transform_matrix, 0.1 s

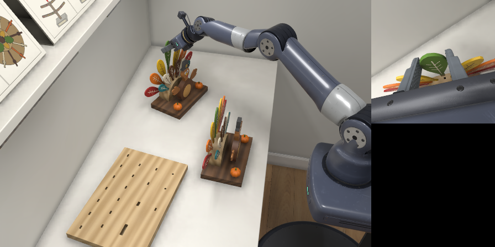R 769 -446 249, 73 -23 -64, -31 -95 -1, 43. Base. Camera 367 882 1096, 18 -71 -68, -97 -24 0
matrix: 0.605 -0.312 0.733 0.769 -0.210 -0.950 -0.231 -0.446 0.768 -0.014 -0.640 0.249; gripper: 0.043
base: 0.000 0.000 0.000

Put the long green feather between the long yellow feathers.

matrix: 0.605 -0.311 0.733 0.769 -0.209 -0.950 -0.231 -0.444 0.768 -0.013 -0.640 0.247; gripper: 0.032
